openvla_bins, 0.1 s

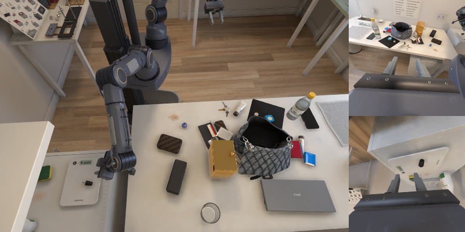R -334 231 850, -67 30 68, -14 85 -51, 38. L 258 -572 1152, 17 98 -11, -98 16 -9, 50. Base. Camera 1746, -1 -52 -85

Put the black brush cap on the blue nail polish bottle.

115 140 127 128 127 128 88 128 128 128 128 128 128 117 128 128 128
